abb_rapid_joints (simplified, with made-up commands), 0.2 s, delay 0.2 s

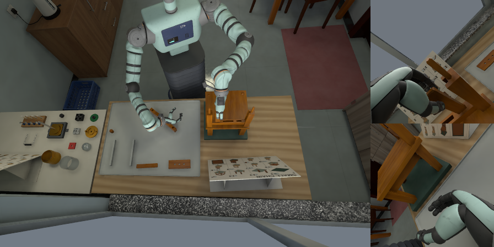R joints 35 35 -18 72 135 -110 70, 450 -160 924, -68 72 -16, 62 44 -65, 42, tips 12 12 105, 18 67 106, 3 67 105. L joints 88 33 -57 71 84 -83 63, 639 31 1119, 6 -3 -100, -95 30 -6, 23, tips 12 -22 105, 18 -57 105, 3 -57 105. Torso joints 293. Base. Camera 1000 -157 2007, -39 1 -92, 32 94 -12
T_ROB_R: MoveAbsJ [35.0,34.6,-17.7,71.6,134.7,-110.0,69.5], v10, fine, tool0;
T_ROB_R: g_MoveTo 42.4;
T_ROB_R: Set_thumb [12.1,11.7,104.8];
T_ROB_R: Set_index [17.7,66.7,105.8];
T_ROB_R: Set_middle [3.1,66.7,105.5];
T_ROB_L: MoveAbsJ [88.1,33.1,-57.4,71.3,83.7,-83.2,62.5], v10, fine, tool0;
T_ROB_L: g_MoveTo 23.1;
T_ROB_L: Set_thumb [12.2,-21.6,104.6];
T_ROB_L: Set_index [17.7,-57.4,105.2];
T_ROB_L: Set_middle [3.3,-57.1,105.1];
Set_torso [293.0];
Set_base [0.0,0.0,0.0];

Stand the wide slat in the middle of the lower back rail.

T_ROB_R: g_MoveTo 42.7;
T_ROB_R: Set_thumb [12.3,11.1,104.7];
T_ROB_R: Set_index [17.6,66.6,105.8];
T_ROB_R: Set_middle [3.1,66.7,105.4];
T_ROB_L: MoveAbsJ [92.7,33.6,-55.8,69.5,88.6,-88.1,62.3], v150, fine, tool0;
T_ROB_L: Set_thumb [12.2,-21.7,104.6];
T_ROB_L: Set_index [17.7,-58.2,105.2];
T_ROB_L: Set_middle [3.3,-56.6,105.0];
Set_base [0.0,-0.2,0.0];
